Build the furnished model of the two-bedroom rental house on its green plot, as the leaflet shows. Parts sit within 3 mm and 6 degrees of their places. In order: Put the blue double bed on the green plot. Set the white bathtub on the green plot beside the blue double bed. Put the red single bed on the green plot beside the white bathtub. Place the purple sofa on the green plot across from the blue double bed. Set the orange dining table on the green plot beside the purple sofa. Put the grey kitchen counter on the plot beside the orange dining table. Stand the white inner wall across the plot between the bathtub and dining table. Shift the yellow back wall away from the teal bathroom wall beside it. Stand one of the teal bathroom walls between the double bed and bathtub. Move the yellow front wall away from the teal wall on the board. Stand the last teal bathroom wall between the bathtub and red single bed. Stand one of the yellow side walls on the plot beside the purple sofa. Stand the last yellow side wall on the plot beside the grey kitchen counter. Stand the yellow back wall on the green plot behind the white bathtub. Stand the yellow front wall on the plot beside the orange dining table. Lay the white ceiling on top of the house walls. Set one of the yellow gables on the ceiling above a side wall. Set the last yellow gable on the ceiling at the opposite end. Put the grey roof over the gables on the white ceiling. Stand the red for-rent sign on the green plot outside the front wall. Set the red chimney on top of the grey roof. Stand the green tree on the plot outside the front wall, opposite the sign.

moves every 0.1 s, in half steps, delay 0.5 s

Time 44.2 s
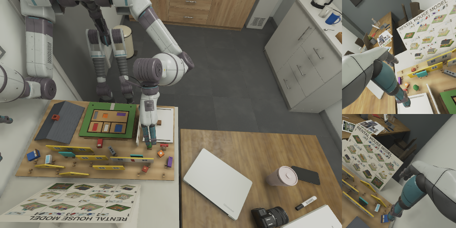C559 R366646305500600500518500402119t521486652i530630654m506630655e344683391 L490663331500600500483500598119t522514652i530370654m506370654e533671441

hold
B500501500
B501503500
B502506500
B503509500
B503512501
B504514501
B505517501
B505520500
B506523500
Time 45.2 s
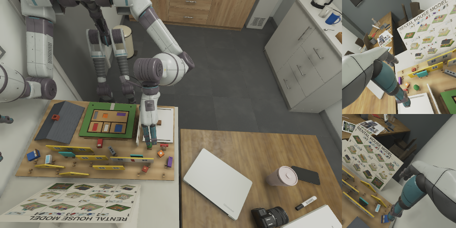C559 R367646305500600500518500402119t521486652i530630654m506630655e345683391 L491663331500600500483500598119t522514652i530370654m506370654e534671440

B507525501
B508527501
B508529501
B509531501
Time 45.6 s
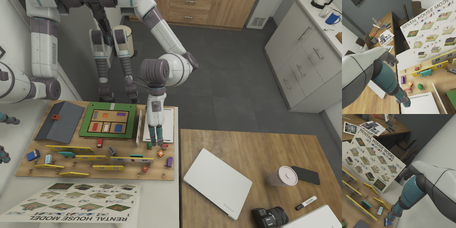C559 R375646304500600500518500402119t521486652i530630654m506630655e354683390 L499663330500600500482500598119t522514652i530370654m506370654e543671440

B509533502
B510535501
B510536501
B510537501
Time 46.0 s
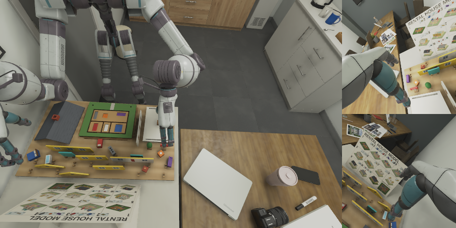C559 R385646303500600500519500402119t521486652i530630654m506630655e362683389 L509663329500600500482500598119t522514652i530370654m506370654e551671439

B511538502
B511540501
B511540501
B511540501
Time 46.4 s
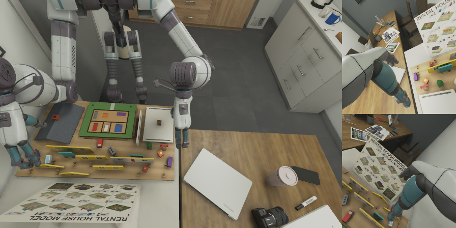C559 R402646302500600500519500402119t521486652i530630654m506630655e381683387 L526663328500600500482500598119t522514652i530370654m506370654e570671438

B512540502
B511541502
B511541502
B511540501
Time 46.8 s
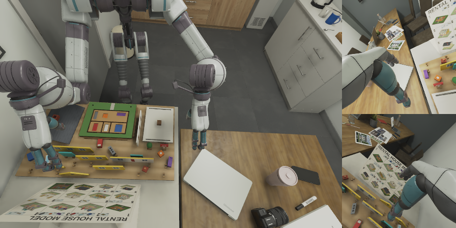C559 R417646300500600500519500402119t521486652i530630654m506630655e395683386 L542663327500600500482500598119t522514652i530370654m506370654e583671438

B511539501
B511538501
B511537501
B510535501
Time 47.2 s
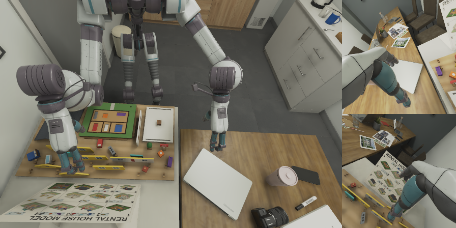C559 R439646298500600500520500402119t521486652i530630654m506630655e418683384 L563663326500600500481500598119t522514652i530370654m506370654e606671437

B509534502
B509533502
B509531501
B508529501
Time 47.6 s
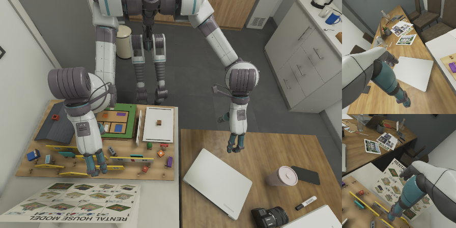C559 R457646297500600500520500402119t521486652i530630654m506630655e435683382 L581663325500600500481500598119t522514652i530370654m506370654e623671435

B507526501
B507524501
B506522500
B505519500
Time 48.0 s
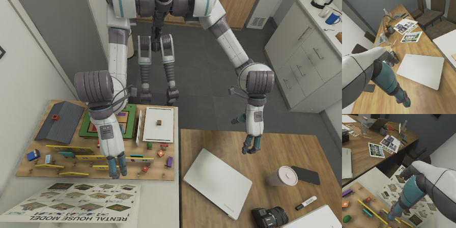C559 R471646296500600500521500402119t521486652i530630654m506630655e447683381 L595663324500600500480500598119t522514652i530370654m506370654e635671435

B505516501
B504514501
B503511500
B502508500
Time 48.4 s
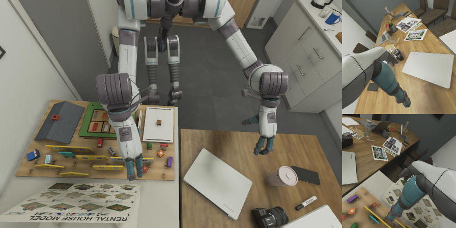C559 R485646295500600500521500402119t521486652i530630654m506630655e461683380 L609663324500600500480500598119t522514652i530370654m506370654e649671435

B501505500
hold
hold
hold
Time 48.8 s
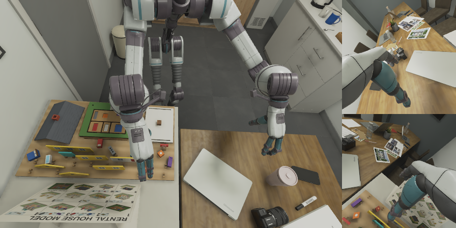C559 R492646294500600500521500402119t521486652i530630654m506630655e467683380 L615663323500600500480500598119t522514652i530370654m506370654e654671434

hold
hold
hold
R500496500 L500496500
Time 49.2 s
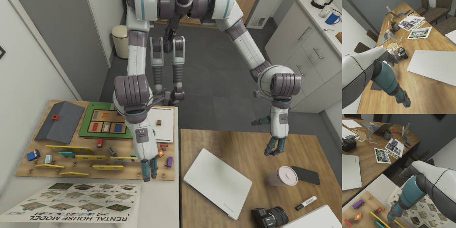C559 R494646294500600500521500402119t521486652i530630654m506630655e469683380 L618663323500600500480500598119t522514652i530370654m506370654e657671434

R500482500e492482500 L500482500e492490498
R500462500498500500500e485462501 L500462500498500500500e486476499
R498444502e485446503 L500446500e486462499
R497440503498500500500e487442501 L498440502e486456497
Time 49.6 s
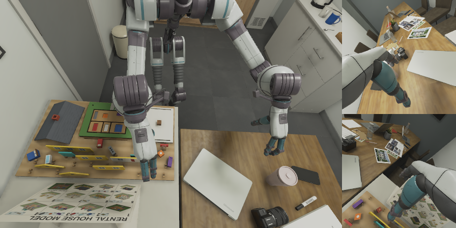C559 R494646294500600500521500402119t521486652i530630654m506630655e469683380 L617663323500600500480500598119t522514652i530370654m506370654e657671434

R500440500e489440504 L500440500498500500500e488452497
R502450500e490446508 L502450498e488454506
R502458500e491450512 L500458498e488454508
R500454500e491446514 L500454500e488452508
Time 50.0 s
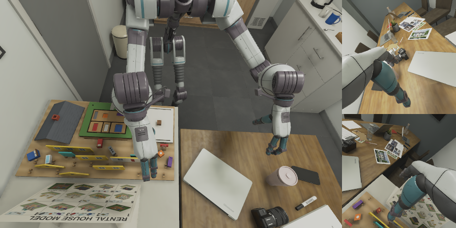C559 R494640294500600499521499402119t521486652i530630654m506630655e467676379 L618657323500600499480501598119t522514652i530370654m506370654e655666434

R498456500498500500500e490446516 L498456502e487452511
R498458502e491448521 L500458502e487452513
R500464502e491448521 L500462502e484454515
R500466500e489446522 L500468500e482456515
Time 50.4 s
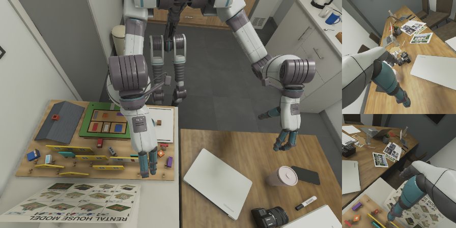C559 R494628294500600498521498402119t521486652i530630654m506630655e465664380 L618645323500600498480502598119t522514652i530370654m506370654e652656434

R500482498502500500500e488452528 L500484500e481462520
R500506498504500501500e487468530 L500506500504500501500e479476520
R500516498504500501500e492490519 L500516500e485494511
R500516498e496504507
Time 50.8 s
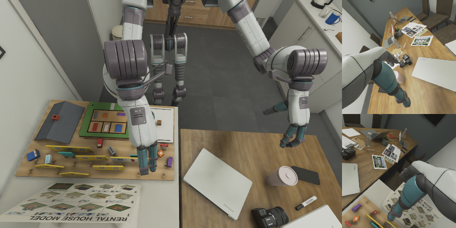C559 R493619294500600498521498402119t521486652i530630654m506630655e463655383 L617636323500600498480502598119t522514652i530370654m506370654e650648435

Re498506498
hold
hold
Rm500499500
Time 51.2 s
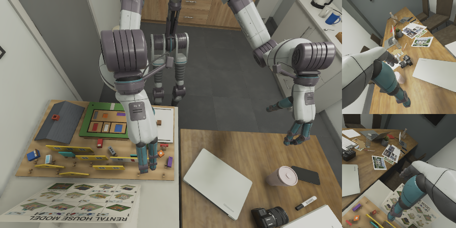C559 R494615294500600499521499402119t521486652i530630654m506630655e460645389 L617632323500600500480500598119t522514652i530370654m506370654e645640440

Ri498500500m500485501
Ri495500500m500447484
Ri493500499m502431455
Ri494500499m503449447
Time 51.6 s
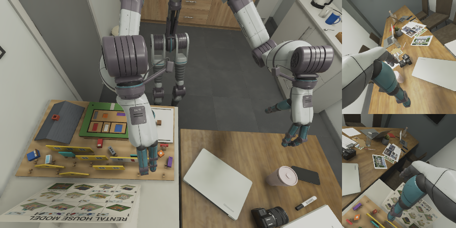C559 R494617294500600500521500402119t521486652i530630654m506630655e460645389 L618634323500600500480500598119t522514652i530370654m506370654e645641440

Rm502480462
hold
Rm500498492
Rm500500495
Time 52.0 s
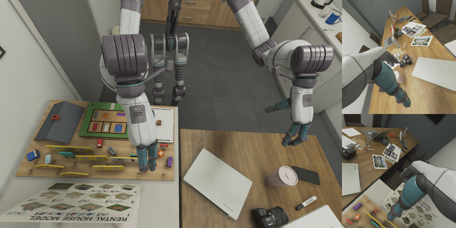C559 R494617294500600500521500402102t521486652i526629653m505589646e460645389 L617634323500600500480500598119t522514652i530370654m506370654e645641440

hold
hold
hold
hold
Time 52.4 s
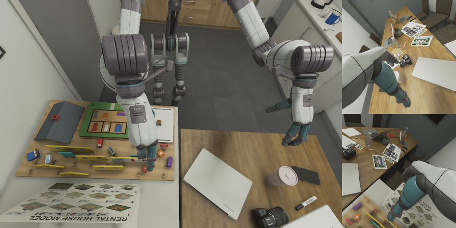C559 R494617294500600500521500402085t521486652i522629653m508555598e460645389 L617634323500600500480500598119t522514652i530370654m506370654e645641440

R481508504500504500500t500502501i500491502 L506522520500500502500
R458520505500510498500t500505501i500487502 L511546541499500506500
R426536510500518498500t500508501i500486501 L514560556496502507500
R400542515500524500500t500510501i500489500 L515558561494502507500
R386550516500526500500t500511501i500490500 L515562569497502505500
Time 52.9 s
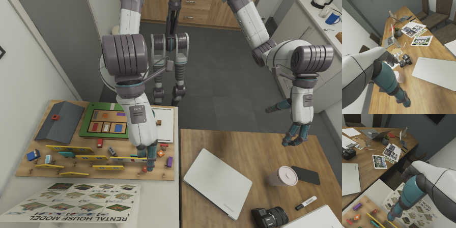C559 R494617294500600500521500402085t521486652i522629653m508555593e460645389 L617634323500600500480500598119t522514652i530370654m506370654e645641440

R380556514500526500500i500490500 L516566575499502506500
R380556514500526502500i500490500 L519566580496502507500
R382556515500528502500t500502498i500494500 L522568587496500507500
R384554515500528500500t500506499i500495500 L522568595496500507500
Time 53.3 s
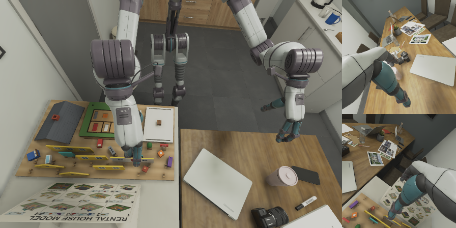C559 R479623296500600500509500400069t522493653i522612654m508555593e453651395 L620645333495600497481502598119t522514652i530370654m506370654e649649454

R384554515500526500500t500509499 L521566599497502505500
R384554515500526502500t500510500 L521564601497502505500
R386556514500526502500t500505500 L519562600497500505500
R391552513500526502500t500505500 L519556600497500503500
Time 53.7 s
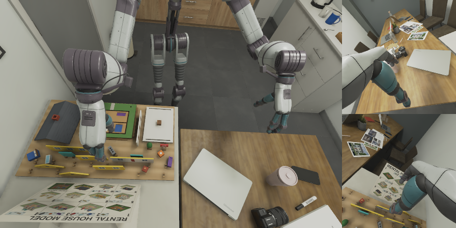C559 R454636299501600500489500401055t522502654i522601654m508555593e441659405 L624659350491599495482504598119t522514652i530370654m506370654e654657478

R395550513500524502500t500505500 L519554598e488498626
R395550511500524502500t500501500 L519554598500500502500e455520621
R391552513500526502500t500505500i500494500m500500499 L518556602499500504500e445518625
R388556514502526502500t500502500i499500500m501500500 L515558606500500502500
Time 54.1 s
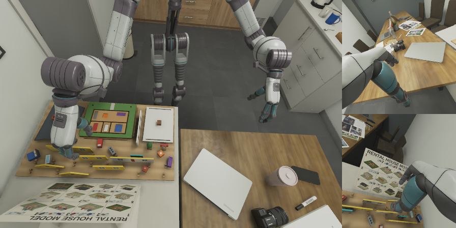C559 R432646302501600500473500404043t522512653i522598654m508555593e434663413 L627671369487599492482506598119t522514652i530370654m506370654e656658501

R384556513500526502500t500505500i500496500m500500499 L515558606
R382556513500528502500t499500500i500503500m500500501 L516558604
R382556515500528502500t500499500i500502500 L512560601
R382558515500528502500 L512560595502498498500
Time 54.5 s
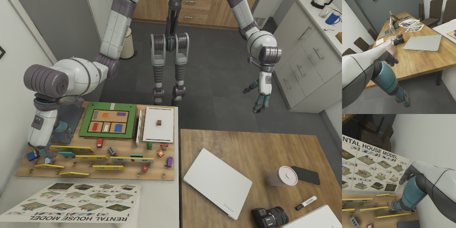C559 R409657305501600499455500410040t522516653i522598654m508555593e427666421 L631683391485598489482508598119t522514652i530370654m506370654e652660529

R382558513500528502500 L509562588
R382556513500528502500 L506564581504498499500
R382558513500526502500 L504566573507498497500
R393566511500524502500m500500499 L500568564507498497500
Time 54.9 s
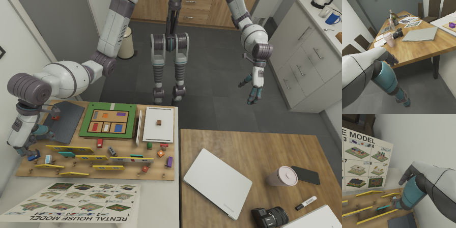C559 R384668308501600500439500421035t521519653i522596655m508555593e421667427 L635695413484598489482509598119t522514652i530370654m506370654e643656556

R412576509500520502500 L498570555507498497500
R443594506500514502500 L496574546509498498500
R475612503 L494574536509500498500
R496608499 L493576529511498498500e476518499
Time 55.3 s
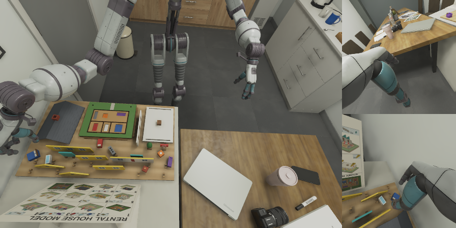C559 R358680311501600499424500435037t522518653i521597654m508555593e416666429 L636708432485598490481507598119t522514652i530370654m506370654e634650575

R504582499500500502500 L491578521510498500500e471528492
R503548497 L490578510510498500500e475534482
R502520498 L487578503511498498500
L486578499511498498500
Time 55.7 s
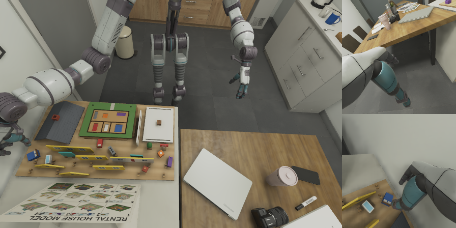C559 R341701314501600499416501445037t522518653i521597654m508555593e413665430 L636725444487599496480502598119t522514652i530370654m506370654e627648583

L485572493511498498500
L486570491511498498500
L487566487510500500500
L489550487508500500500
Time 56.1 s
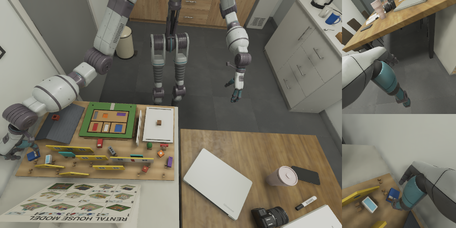C559 R342713314500600500416500445037t522518653i521597654m508555593e415667431 L633743448487599504478494597119t522514652i530370654m506370654e621655580

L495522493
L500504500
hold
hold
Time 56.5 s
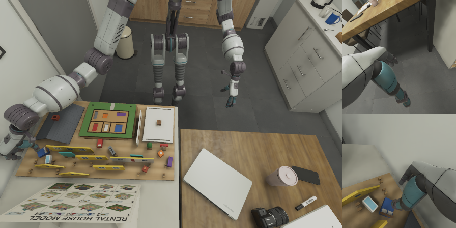C559 R342713314500600499416500445037t522518653i521597654m508555593e415667431 L630758446488599511477486596119t522514652i530370654m506370654e617663572

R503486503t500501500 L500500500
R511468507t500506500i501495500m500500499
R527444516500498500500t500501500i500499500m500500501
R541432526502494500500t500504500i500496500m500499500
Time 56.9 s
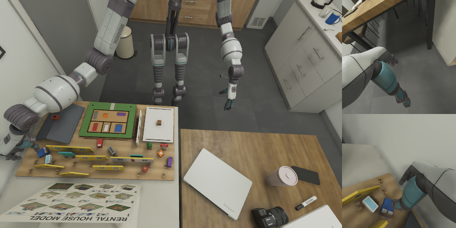C559 R342713313500600499416500445037t522518653i521597654m508555593e415667431 L630761445488598513477485596119t522514652i530370654m506370654e617665570

R545450528t499499500i499501500m500500501
R540480523502496498500
R524510513t500499500i500501500
R509522504
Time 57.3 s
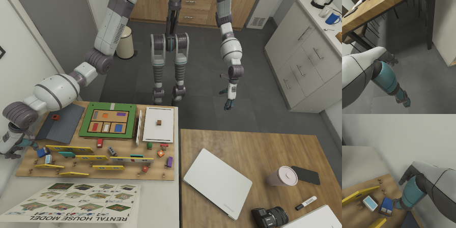C559 R343709314500600499416499445033t522521653i522595655m508555592e415667432 L629761445488598513477485596119t522514652i530370654m506370654e617665570

R504520501
hold
R500500500
hold
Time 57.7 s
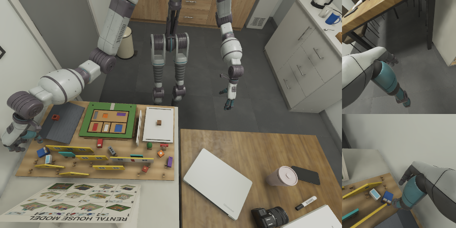C559 R352700320499600500418499442034t521521653i521595655m508554593e418671437 L630761445488598513477485596119t522514652i530370654m506370654e617665570

R500502500
R498510500
R498522500
R500538500
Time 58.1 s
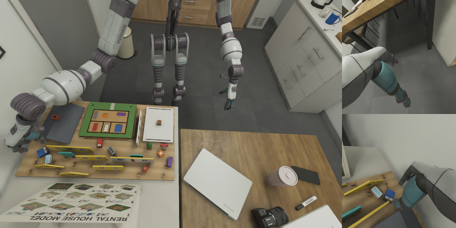C559 R352703320500600500418500442034t521521653i522595655m508554593e419672438 L629761445488599513477485596119t522514652i530370654m506370654e617665570

R500552500
R500560500
R500558500t500502500i500499500
R500540500t500505500i500495500
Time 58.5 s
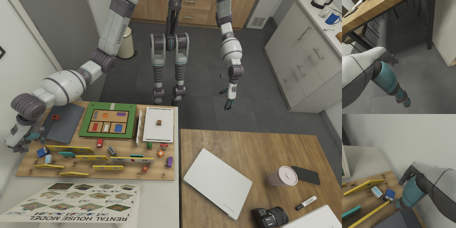C559 R352705320500600500418500442034t521521653i522595655m508554593e419673438 L630761445488598513477485596119t522514652i530370654m506370654e617665570

R500520502
R500506500t500504500i500495500
Rt500504500i501495500
Rt500501500i500498500m500500499
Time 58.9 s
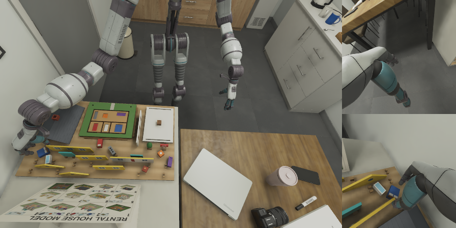C559 R352717320500600501418501442033t521521653i522595655m508554593e420674439 L630761445488598513477485596119t522514652i530370654m506370654e617665570

Rt500504499i500495499m500500497
Rt501508498i501492498m500499496
Ri501492499m500500496
R500496500t500510499i501491499m500500496
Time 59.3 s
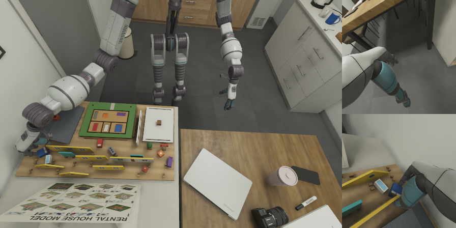C559 R352720320500600500418500442027t521525653i522591655m509554593e421674440 L630761445488599513477485596119t522514652i530370654m506370654e617665570

R500478500m500500496
R500454500m500500496
R500418500t501509499m500500496
R502394502500498500500
R505392503500490500500m500500496
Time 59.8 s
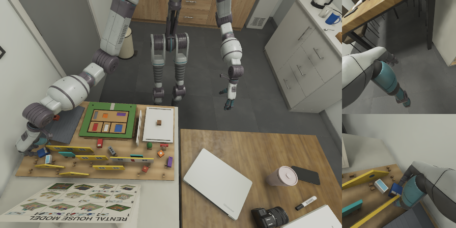C559 R352720320500600500418500442025t522526653i522590654m509554589e421674440 L630761445488598513477485596119t522514652i530370654m506370654e617665570

R513412507502482500500
R526450512502466500500
R538484515502452500500m500501498
R545504518502442498500
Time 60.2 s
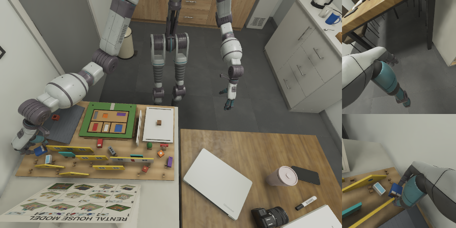C559 R352710320500600500418500442025t521526653i522590655m509554584e420674439 L630761445488599513477485596119t522514652i530370654m506370654e617665570

R547508519502440498500
R547510521500440498500
R547510521500440498500
R547510519500438498500
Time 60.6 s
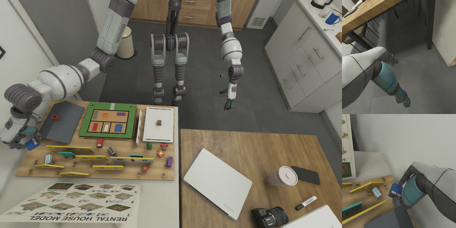C559 R357692322499600500430499428025t521526653i522590655m509554580e414672443 L630761445488598513477485596119t522514652i530370654m506370654e617665570

R547510519500438498500
R547510521500440498500
R547512521500440498500
R547510521500438498500
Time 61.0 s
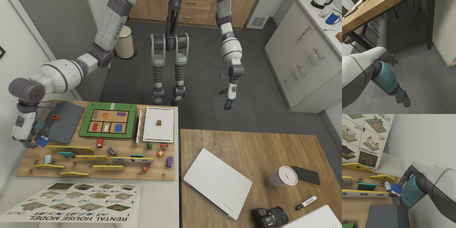C559 R365693325497600501462500408026t521526653i522590655m509555579e409673451 L630761445488598513477485596119t522514652i530370654m506370654e617665570

R547510519500438498500
R545510518498440498500
R547510521498440498500
R547510521500440498500
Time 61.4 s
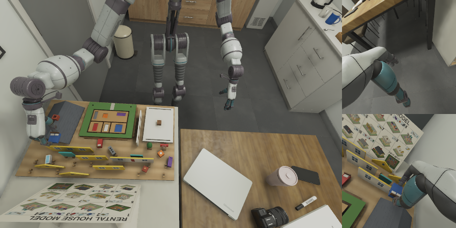C559 R376695330496600500511500401026t521526653i522590655m509555578e400669460 L630761445488598513477485596119t522514652i530370654m506370654e617665570

R545508520500440498500
R545510518500440498500
R547510519500438498500e492484474
R545510520500438498500e494486470
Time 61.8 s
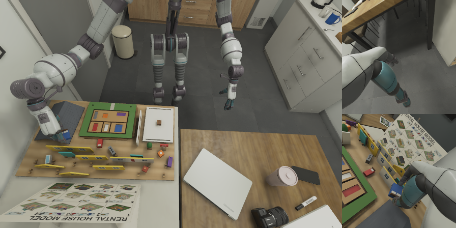C559 R385697333496600498548500412026t521526653i522590655m509555578e396666461 L630761445488598513477485596119t522514652i530370654m506370654e617665570

R545508518500440498500
R545508518500440500500
R545508518500440500500
R545508520500440498500
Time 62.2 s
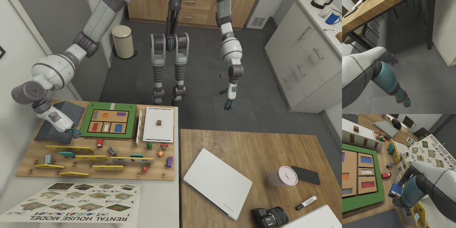C559 R397699337497600495584500446026t521526653i522590655m509555578e391662457 L630761445488599513477485596119t522514652i530370654m506370654e617665570

R545510518500440498500
R545508518500440498500e481464465
R545508518500440498500e463444463
R543508520500440498500e464440459
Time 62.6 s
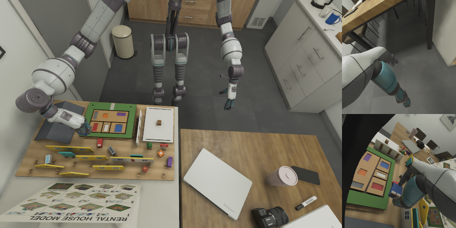C559 R405700341499600493598500482026t521526653i522590655m509555578e390659453 L630761445488598513477485596119t522514652i530370654m506370654e617665570

R543512520500440498500e471442457
R543508518500440498500e482450453
R545508518501440496500e490452451
R545510518501440496500e495456450
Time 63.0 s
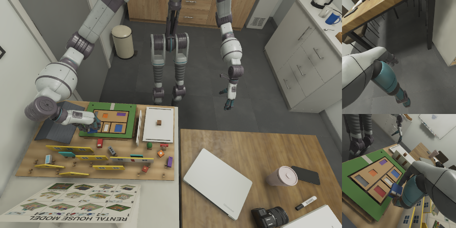C559 R417702345502600492595500531026t521526653i522590655m509555578e386651445 L630761445488599513477485596119t522514652i530370654m506370654e617665570

R544506516500440498500e501460451
R545510518500440498500e505462450
R544506516500442498500e505458448
R542512515500446498500e512470454
